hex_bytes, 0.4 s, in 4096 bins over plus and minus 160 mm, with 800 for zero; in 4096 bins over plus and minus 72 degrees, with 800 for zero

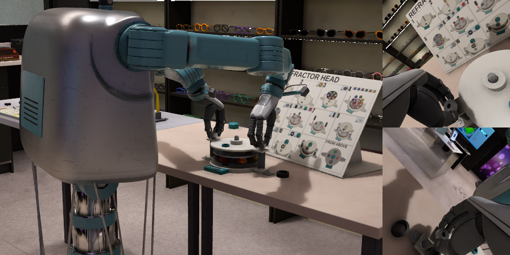R 205 391 1634, 0 100 1, -66 0 -75, 19, tips 16 30 124, 24 63 125, 6 64 124. L 68 392 1772, 0 100 0, -60 0 -80, 18, tips 15 -31 124, 24 -64 125, 6 -63 125. Base. Camera 1340, 0 21 98, 100 0 0

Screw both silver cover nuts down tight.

7FD805805806802AFEF678008317F87FC7EF7FB8017DD7F9800800800801805B04F827F480E8098037F38028027F4801800800800
